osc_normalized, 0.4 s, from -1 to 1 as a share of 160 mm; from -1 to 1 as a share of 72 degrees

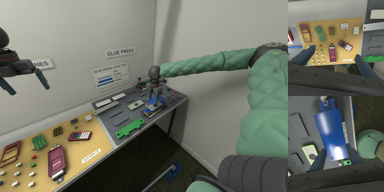R 635 -310 114, 0 0 -100, -95 -30 0, 55. L 676 299 322, 0 0 -100, 0 -100 0, 110. Base. Camera 142 -33 551, 75 -31 -58, -38 -92 0

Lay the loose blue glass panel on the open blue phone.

[0.005, 0.003, -0.250, 0.000, 0.000, 0.000, 0.06, 0.001, 0.002, -0.001, 0.000, 0.000, 0.000, -1.00, 0.000, 0.000, 0.000]
